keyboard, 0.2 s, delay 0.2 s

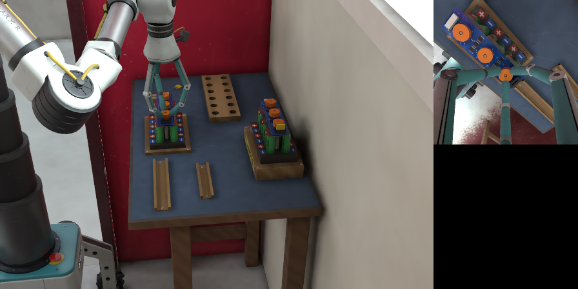R -130 704 1235, 0 100 1, 37 1 -93, 19, tips 0 -16 199, 13 8 199, -14 8 199. Camera 804, 0 55 84, 100 1 0

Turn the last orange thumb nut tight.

> r2 q10 x1 thumb 0 -8 3 index 12 5 5 middle -13 8 6
